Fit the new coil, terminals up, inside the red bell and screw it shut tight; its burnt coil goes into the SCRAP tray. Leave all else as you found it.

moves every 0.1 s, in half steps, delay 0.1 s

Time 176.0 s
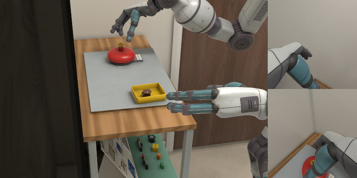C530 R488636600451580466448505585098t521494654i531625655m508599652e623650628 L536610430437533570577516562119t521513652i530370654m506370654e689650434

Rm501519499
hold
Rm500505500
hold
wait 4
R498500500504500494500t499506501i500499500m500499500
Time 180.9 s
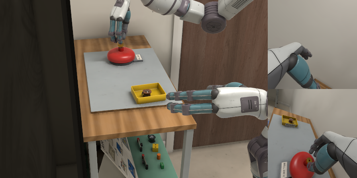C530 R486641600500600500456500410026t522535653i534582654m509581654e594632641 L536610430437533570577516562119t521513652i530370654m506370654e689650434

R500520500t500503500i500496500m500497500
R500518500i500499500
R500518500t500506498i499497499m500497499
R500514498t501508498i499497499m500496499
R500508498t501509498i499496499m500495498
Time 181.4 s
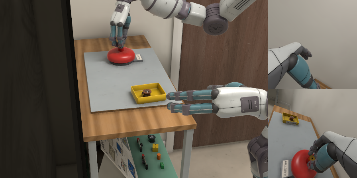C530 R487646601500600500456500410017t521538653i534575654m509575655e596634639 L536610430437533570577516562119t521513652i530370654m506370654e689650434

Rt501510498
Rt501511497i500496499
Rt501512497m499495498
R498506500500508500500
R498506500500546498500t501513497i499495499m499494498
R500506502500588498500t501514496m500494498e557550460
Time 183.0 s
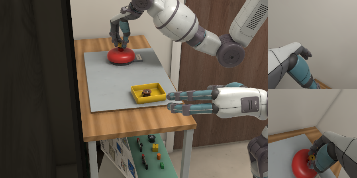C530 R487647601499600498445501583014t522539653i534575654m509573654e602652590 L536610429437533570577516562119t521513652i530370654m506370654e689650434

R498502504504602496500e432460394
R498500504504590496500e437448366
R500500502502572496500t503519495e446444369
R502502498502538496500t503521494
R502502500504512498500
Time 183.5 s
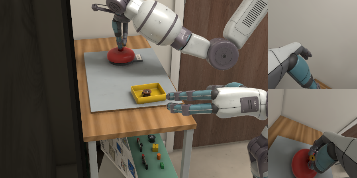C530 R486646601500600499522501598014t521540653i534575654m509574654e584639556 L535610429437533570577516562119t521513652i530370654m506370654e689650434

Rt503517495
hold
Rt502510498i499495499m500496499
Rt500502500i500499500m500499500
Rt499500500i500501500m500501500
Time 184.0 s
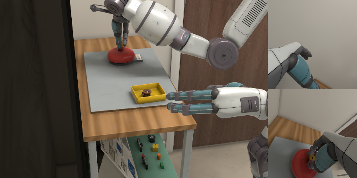C530 R486646601500600500523500597016t521538653i534575654m509574654e584639556 L536610430437533570577516562119t521513652i530370654m506370654e689650434

R502502502500498500500t500500499
Ri500501500m500502500
R500502500500498500500t500500499i500501500m500502500
R498500502500484500500t500497500i500505500m500504500e512512525
R498500504500446500500t500496500i500506500m500506500e539540583
R500500504500412502500i500504500m500506500e560556621
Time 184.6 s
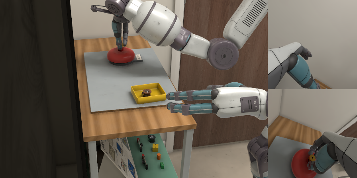C530 R486647601500600500517500598021t521536653i534578654m509576654e585640558 L536610429437533570577516562119t521513652i530370654m506370654e689650434

R502504504498396502500t500499500
R502500500498392502500e570540602
R500498498498390504500
R500500500498388504500
R502500502498388504500
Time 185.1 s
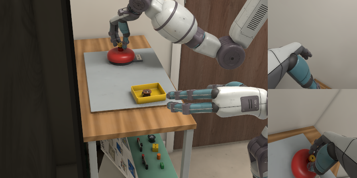C530 R486647601501600501425500566028t521533653i534582654m509582654e605653593 L536609430437533570577516562119t521513652i530370654m506370654e689650434

R502498502496390502500
R502498500496390502500
R500498500496390504500
R500500500496390502500
R498498500496390502500e464448595
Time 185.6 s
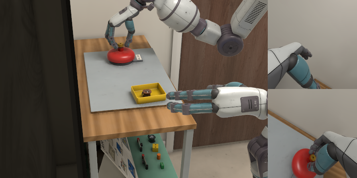C530 R486648600500600502402501479028t521533653i534582654m509582654e608649618 L536609430437533570577516562119t521513652i530370654m506370654e689650434

R498498500496388502500e446444574
R498498500496400500500
R498498500496440500500
R498496500496478500500
R502500500
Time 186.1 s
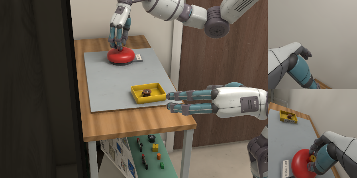C530 R486647600500600501453501412028t521533653i534582654m509582654e597636637 L535610430437533570577516562119t521513652i530370654m506370654e689650434

hold
hold
hold
R498500500t501504500i500497500m500497500
Rt501505500i500495500m500496500
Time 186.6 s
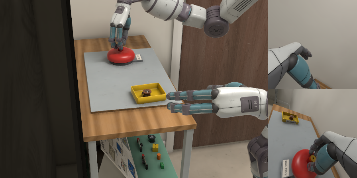C530 R487647601500600500455500411028t521533653i534582654m509582654e596636637 L536610430437533570577516562119t521513652i530370654m506370654e689650434

R500498500500502500500
Rt500499500i500495500m500496500
R500498500m500496500
R500500500500508500500t500501500i499500500m500501500
R500500502500546498500t501513497i499496498m500497498e530526478
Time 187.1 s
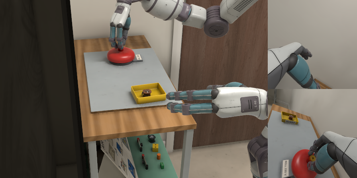C530 R486647601500600500454500411020t521535653i534575655m509576654e596636637 L536609430437533570577516562119t521513652i530370654m506370654e689650434

R500500502500586498500t503526492i498489496m499491496
R502498502500606500500t503529490i498486495m499488495e557556436
R500498502500610500500t504531488i497484494m499488495
R498498502502612500500t505532487i497482493m499487494e530546404
R498498502502612500500m500489495
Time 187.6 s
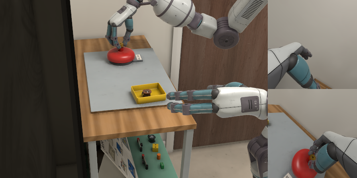C530 R486647601501600499406501465013t520541652i534575654m508573652e607647624 L536610430437533570577516562119t521513652i530370654m506370654e689650434

R500498502502610498500t505528489i496483494m500491496
R500498502504610498500t505526490i496485495m500493497
R500498502504610498500t505522492i496487496m500494498
R500498502504612496500t504520493i497488496m500496498
R500498502504612496500t503518494i497489496m500497499
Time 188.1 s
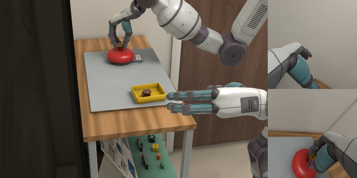C530 R486647601500600498422501562012t521541652i534576655m508572652e605653593 L536610429437533570577516562119t521513652i530370654m506370654e689650434

R500498502504608496500t502517495m500498499e429466406
R500498502504602496500t502516495i498488496
R498498502502596496500e428442376
R500500500502568496500e448446379
R502500496502530496500t503519494
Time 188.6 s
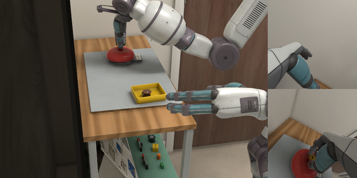C530 R486646602498600499509501600013t521540652i534575654m508572652e587643564 L536610430437533570577516562119t521513652i530370654m506370654e689650434

R502498498i497488495m500496498
Rt503519494i497486495m500495498
hold
Rt504521493i497485495m500494498
hold
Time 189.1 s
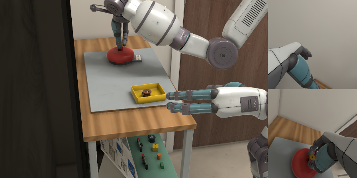C530 R486647602500600500523500597013t521541652i535576654m508573652e584639556 L536610430437533570577516562119t521513652i530370654m506370654e689650434

Rt504520493m500495498
Rt503519494i496485495
Rt502513496i497490497m500497498
Rt500503499i500498499m500499499
R502498498500496500500t500499500i501500500m500501500
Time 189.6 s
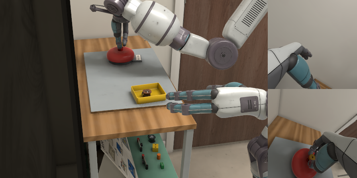C530 R486647602500600500523500597013t521541652i534576655m508573653e584639556 L535610430437533570577516562119t521513652i530370654m506370654e689650434

Ri500501500
Rm500501500
R500500500498498500500t500499500i499501500m500501500
R500500502500484500500t500497500i500503499m500504500e512514525
R498500502500444500500t500496500i500503499m500505500e541540569
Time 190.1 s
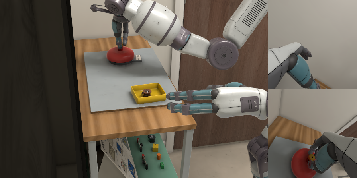C530 R486646601500600500521500598017t521539652i535579655m508575653e584639556 L536610430437533570577516562119t521513652i530370654m506370654e689650434

R498502502500408502500t500498500
R500500502498392502500e575552588
R502498502498390502500t500499500m500501501
R502500500498390504500i499500500m500502501
R500500500498390504500t500498500e555522609
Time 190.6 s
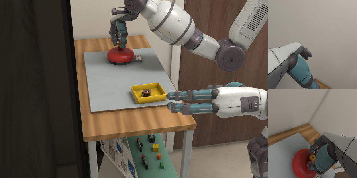C530 R486647601501600501437500578025t521536652i535582654m508580653e602652582 L536609430437533570577516562119t521513652i530370654m506370654e689650434

R500498502498390504500t500498501
R500498502496390504500m501501501
R502500502496390504500
R500498502496390502500
R500498500496390502500e476462604
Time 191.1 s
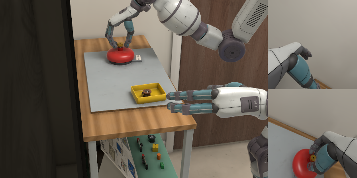C530 R486647601501600502400501497028t521534653i534582654m509582655e608652608 L536610430437533570577516562119t521513652i530370654m506370654e689650434

R498498500496390502500
R498500498496390502500e446446576
R498496500494402502500
R498496500494444500500
R498498502496482500500
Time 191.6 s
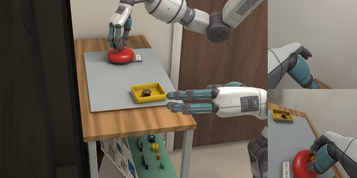C530 R486647601500600501452501412028t521533653i534582654m509582655e596638632 L536609430437533570577516562119t521513652i530370654m506370654e689650434

hold
hold
hold
Rt500501500i500501501m500499500
R498500504i500498501m500495500
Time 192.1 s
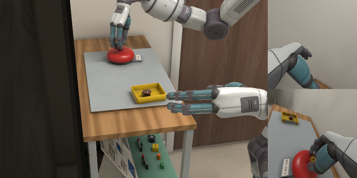C530 R486647601500600500455499411028t521533653i534582654m509582655e596638633 L536610430437533570577516562119t521513652i530370654m506370654e689650434

R498500504i500496500m500495500
R498500504i500494500m500494500
R500500502502502500500i500494500
R500500502502510500500t500506499i499498499m499498499
R500500502500546498500t502519495i498493497m499493496e530528474
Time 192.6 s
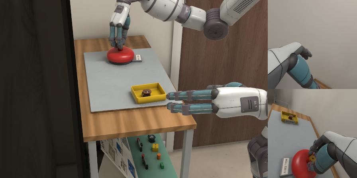C530 R486647602500600500452500412020t521535653i534576655m509575655e596638633 L536610430437533570577516562119t521513652i530370654m506370654e689650434

R500500502498586498500t503530490i498488495m499487494
R502500500500606500500t503530489i498486495m499486494e558556430
R500498500502610500500t504533487i498484494m499485493
R500498500502610500500e530542398
R500498500502610500500t505529489i497485495m499487494
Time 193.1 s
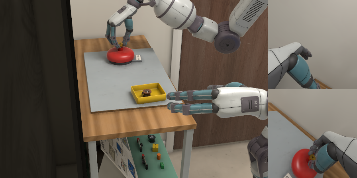C530 R486647602501600499401501485012t520541652i535575654m508572653e607650613 L536609430437533570577516562119t521513652i530370654m506370654e689650434

R500498500502612498500t505527490i496486495m500490495
R500498500502612498500t504524492i497487496m500492497
R498498500504610498500t503522493i497490497m500494498
R500498498504610498500t502520494m500495498
R500500500504612496500t502518494e440472397
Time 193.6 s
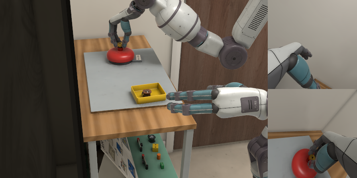C530 R486647602500600498428501570013t521540653i534575654m508571653e604653588 L536610430437533570577516562119t521513652i530370654m506370654e689650434

R498500500504610496500t502516495i498492497m500496498
R498498498502608496500t502515496m500497499
R498498500502602496500e422440403
R498498498502566496500t502516495i499491497e446452425
R500498498504526496500
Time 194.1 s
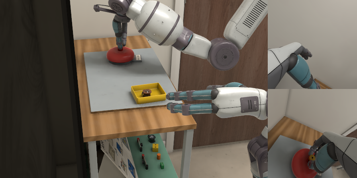C530 R486647602499600499517502599014t520539653i533575654m508572653e587642561 L536610430437533570577516562119t521513652i530370654m506370654e689650434

hold
Rt502510497i498493498m500497499
Rt502509498i498494499m500498499
Rt501504499i499498499m500499499
R500500500500498500500t500501500i501500500m500501500
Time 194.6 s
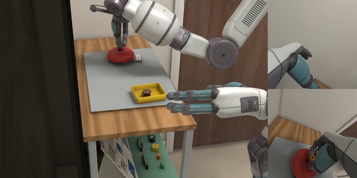C530 R486647602500600500522500598014t520539653i534576654m508572654e584639557 L536610430437533570577516562119t521513652i530370654m506370654e689650434

Rt500500499i500501500
Ri500501500m500501500
Rt500499500i500501500m500501500
R500500502500494500500t500498500i500503499m500503500e505506512
R498498502498458502500t500496500i500505499m500506500e531532559
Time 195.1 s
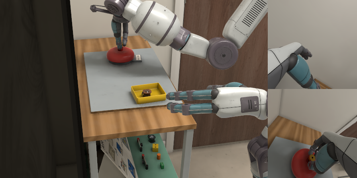C530 R486647602500600500519499598019t520537653i535578654m508574653e584640558 L536610430437533570577516562119t521513652i530370654m506370654e689650434

R498500502498416502500t500497500i500503500
R502502504500394502500t500499500i500501500e575556588
R502500502500390502500i500500501m500503501
R502500500498390502500t501500501e566534600
R500498500498390504500i499501501m501502501
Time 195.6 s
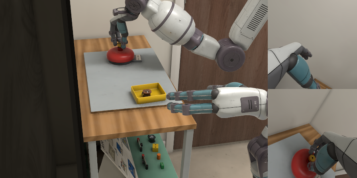C530 R486647602501600501442500582026t520535653i534581654m508581654e598650577 L536610430437533570577516562119t521513652i530370654m506370654e689650434

R500498502498390504500
R502502502496388504500
R500498502496388504500
R500498502496390502500
R500500500496390502500
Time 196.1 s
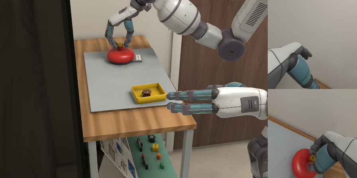C530 R486647602501600502402501482027t521534654i533582655m509582655e607650614 L536609430437533570577516562119t521513652i530370654m506370654e689650434

R498500500496390502500e466456594
R498498500496390502500
R498498500496396500500e437446561
R498498502496432500500
R498498500496472500500
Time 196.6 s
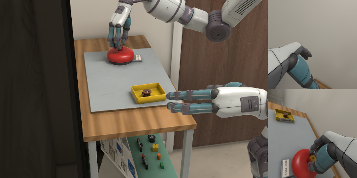C530 R486648602500600501453501412027t521534654i533582655m509582655e596638633 L536610430437533570577516562119t521513652i530370654m506370654e689650434

hold
hold
Rt500503500i500498500m500498500
Rt500506500i500494500m500495500
R500502500500502500500t500506500m500495500
